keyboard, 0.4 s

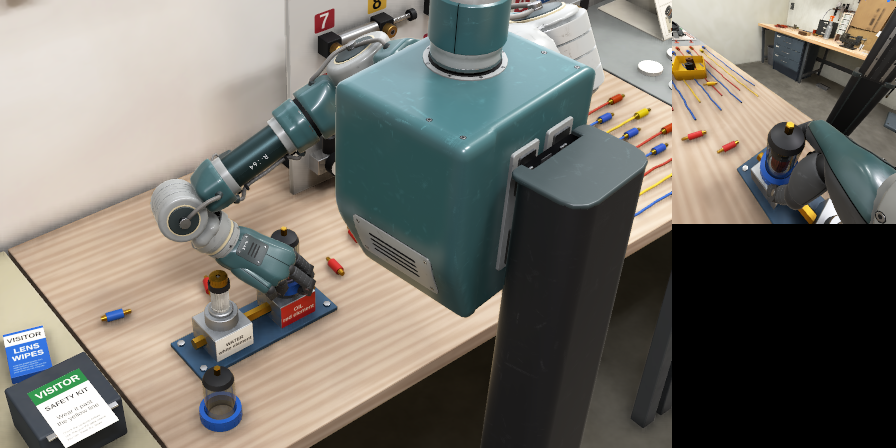R -72 1060 1176, 20 89 41, 91 -1 -42, 51, tips 14 12 124, 24 79 126, 6 78 126, -10 43 56, -22 42 51. Base. Camera 1136, 0 63 78, 100 -1 0

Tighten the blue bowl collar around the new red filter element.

> a1 w1 e17 x15 thumb 0 -7 3 index 0 2 0 middle 0 3 0
